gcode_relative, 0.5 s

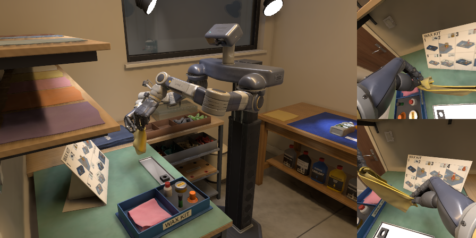R 507 -202 1047, 14 67 -73, 99 -10 10, 0, tips 15 43 126, 27 49 125, 5 50 126, -10 43 56, -22 41 51. L 539 -19 1137, 5 -18 -98, -96 -27 0, 0, tips 13 -41 125, 27 -48 125, 6 -52 126, -10 -43 56, -22 -42 51. Base. Camera 955 988 1576, -49 -80 -35, -85 53 -3

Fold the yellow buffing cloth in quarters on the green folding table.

T1 G91 G1 X9.8 Y-20.1 Z54.4 A-15.0 B1.4 C7.4 S0.0
T2 G91 G1 X-9.8 Y2.6 Z-30.1 A-4.8 B-1.2 C1.1 S0.0
